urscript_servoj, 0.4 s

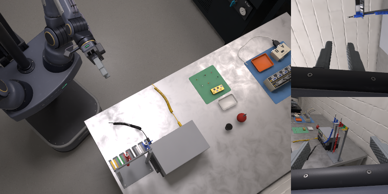R joints 19 -32 -29 112 58 85 64, 277 -325 489, 77 64 -7, 62 -72 30, 110. L joints -1 -20 16 130 8 -10 55, 441 143 458, 95 -28 -9, -2 24 -97, 26. Torso joints 529. Base. Camera 824 -125 1444, -20 29 -94, 75 66 4
servoj([0.3331, -0.5594, -0.5110, 1.9578, 1.0065, 1.4829, 1.1233]) # right
rq_move(0) # right
servoj([-0.0224, -0.3441, 0.2792, 2.2680, 0.1473, -0.1819, 0.9604]) # left
rq_move(194) # left
set_torso([0.529])
set_base([0.000, 0.000, 0.0000])

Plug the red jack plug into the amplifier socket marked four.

servoj([0.1325, -0.1157, 0.4729, 2.3024, 0.1561, -0.5544, 0.6375]) # left
